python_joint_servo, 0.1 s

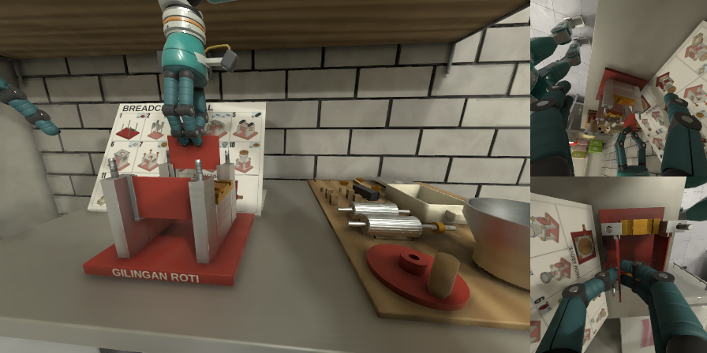R joints 112 32 -82 61 -70 93 78, 533 -22 177, -4 2 -100, -91 42 5, 0, tips 0 -8 145, 12 8 146, -12 7 146. L joints 83 60 -45 79 -72 99 33, 516 204 195, -5 -42 -91, 99 -13 0, 126, tips 0 75 146, 12 -74 147, -12 -74 147. Torso joints 480. Base. Head -20 14. Camera 196 -32 186, 91 -33 -24, -34 -94 0
right.servo_j([1.959, 0.550, -1.433, 1.066, -1.225, 1.628, 1.357])
right.gripper.move(0.000)
right.move_thumb(0.000, -0.008, 0.145)
right.move_index(0.012, 0.008, 0.146)
right.move_middle(-0.012, 0.007, 0.146)
left.servo_j([1.443, 1.056, -0.780, 1.379, -1.258, 1.720, 0.584])
left.gripper.move(0.126)
left.move_thumb(0.000, 0.075, 0.146)
left.move_index(0.012, -0.074, 0.147)
left.move_middle(-0.012, -0.074, 0.147)
torso.move(0.480)
base.move(0.000, 0.000, 0.000)
head.move(-0.349, 0.245)

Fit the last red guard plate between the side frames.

right.servo_j([1.928, 0.550, -1.444, 1.093, -1.242, 1.592, 1.368])
right.move_thumb(0.000, 0.004, 0.139)
right.move_index(0.012, -0.002, 0.142)
right.move_middle(-0.012, -0.002, 0.142)
left.move_index(0.012, -0.074, 0.146)
left.move_middle(-0.012, -0.073, 0.147)
